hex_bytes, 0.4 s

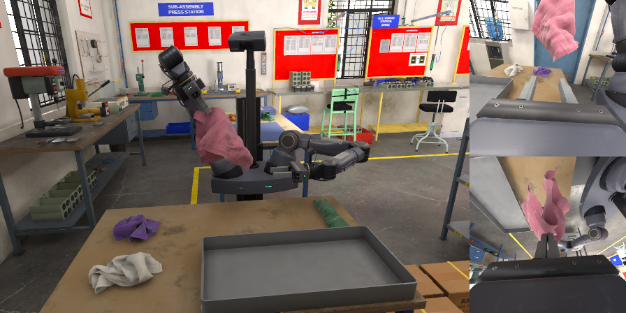R -105 193 1133, 54 84 5, -8 0 100, 3. L 151 456 1148, -100 -1 -9, -9 0 100, 45. Base. Camera 665, -1 32 95, 100 3 0

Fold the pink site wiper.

8337FD75E7FF68D7FBFF283B7E18407FDA707FC976800800800
